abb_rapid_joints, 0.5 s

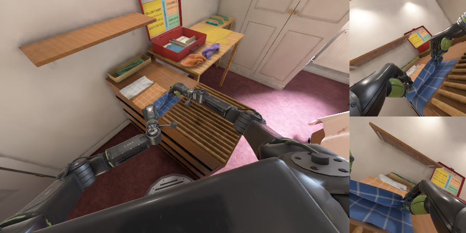R joints 44 30 -55 55 -28 22 86, 661 -147 740, 44 50 -74, 66 38 65, 0, tips 16 45 123, 21 54 126, 5 51 125, -12 47 121, -27 49 109. L joints 38 15 -78 90 -38 -70 94, 544 -11 742, 65 -6 -76, -76 -4 -65, 0, tips 15 -45 124, 23 -53 126, 4 -49 126, -13 -47 122, -27 -49 109. Torso joints 347. Base. Head -15 55. Camera 92 -20 1304, 55 -15 -82, -26 -97 0
T_ROB_R: MoveAbsJ [43.9,30.1,-55.1,54.8,-28.0,22.1,86.3], vmax, fine, tool0;
T_ROB_R: g_MoveTo 0.0;
T_ROB_R: Set_thumb [15.6,44.7,123.4];
T_ROB_R: Set_index [20.6,54.3,126.0];
T_ROB_R: Set_middle [4.6,51.0,125.1];
T_ROB_R: Set_ring [-12.5,47.4,121.2];
T_ROB_R: Set_little [-27.1,48.6,109.2];
T_ROB_L: MoveAbsJ [37.6,15.1,-78.3,90.2,-38.3,-70.0,94.3], vmax, fine, tool0;
T_ROB_L: g_MoveTo 0.0;
T_ROB_L: Set_thumb [15.2,-45.0,123.9];
T_ROB_L: Set_index [23.0,-53.0,126.1];
T_ROB_L: Set_middle [4.0,-49.1,126.1];
T_ROB_L: Set_ring [-12.6,-47.2,122.0];
T_ROB_L: Set_little [-27.4,-49.1,109.0];
Set_torso [346.8];
Set_base [0.0,0.0,0.0];
Set_head [-15.1,55.0];

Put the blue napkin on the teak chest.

T_ROB_R: MoveAbsJ [40.6,30.7,-52.5,55.2,-27.3,23.6,83.2], vmax, fine, tool0;
T_ROB_R: g_MoveTo 0.2;
T_ROB_R: Set_thumb [17.6,63.1,115.0];
T_ROB_R: Set_index [19.7,40.8,120.5];
T_ROB_R: Set_middle [4.9,45.6,122.3];
T_ROB_R: Set_ring [-12.5,48.2,121.2];
T_ROB_L: MoveAbsJ [35.0,13.2,-79.6,88.2,-41.8,-70.7,96.3], vmax, fine, tool0;
T_ROB_L: Set_thumb [17.7,-64.6,114.3];
T_ROB_L: Set_index [20.1,-39.1,120.2];
T_ROB_L: Set_middle [4.7,-41.6,121.9];
T_ROB_L: Set_little [-27.5,-49.0,109.0];
Set_head [-15.0,54.9];
